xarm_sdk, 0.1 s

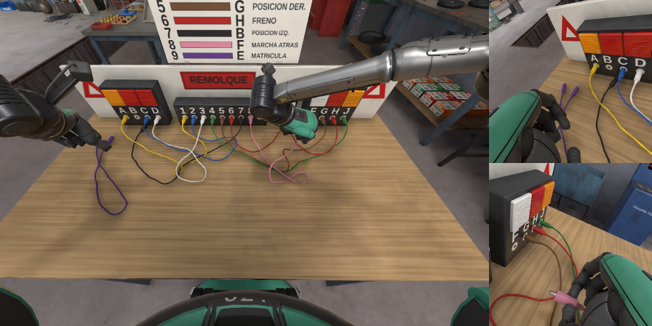R 523 -158 85, 32 -8 -95, 0 -100 9, 1, tips 18 34 106, 19 56 108, 6 45 62, -10 43 56, -22 42 51. L 435 351 138, 19 -16 -97, -64 -77 0, 13, tips 17 -27 106, 18 -67 108, 6 -44 74, -10 -41 66, -22 -39 59. Base. Head 0 46. Camera 128 0 451, 61 0 -79, 0 -100 0
right.set_servo_cartesian([522.7, -157.5, 85.2, 174.6, -18.3, 1.7])
right.set_gripper_position(9)
right.move_thumb(18.3, 34.4, 106.0)
right.move_index(18.7, 56.1, 107.7)
right.move_middle(6.4, 44.7, 62.3)
right.move_ring(-9.9, 43.2, 55.7)
right.move_little(-21.9, 42.0, 51.1)
left.set_servo_cartesian([434.5, 350.6, 138.1, 180.0, -14.3, -39.5])
left.set_gripper_position(118)
left.move_thumb(17.3, -27.1, 106.4)
left.move_index(17.7, -67.1, 107.9)
left.move_middle(6.3, -43.8, 74.3)
left.move_ring(-10.1, -40.7, 65.8)
left.move_little(-21.6, -39.0, 59.5)
base.move(0.0, 0.0, 0.0)
head.move(0.0, 45.8)

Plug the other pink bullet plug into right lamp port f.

right.set_servo_cartesian([551.1, -207.2, 76.0, 173.0, -19.3, -0.7])
right.set_gripper_position(0)
right.move_thumb(19.3, 44.4, 100.0)
right.move_index(20.6, 46.1, 101.7)
right.move_middle(6.4, 44.7, 62.2)
right.move_ring(-10.0, 43.5, 55.4)
right.move_little(-21.5, 42.0, 51.3)
left.set_servo_cartesian([435.1, 350.8, 138.9, 180.0, -14.3, -39.5])
left.set_gripper_position(119)
left.move_thumb(17.3, -27.0, 106.4)
left.move_index(17.8, -67.5, 108.5)
left.move_middle(6.3, -43.8, 74.4)
left.move_ring(-10.1, -40.8, 65.4)
left.move_little(-21.4, -39.0, 59.5)
base.move(0.1, 0.0, 0.0)
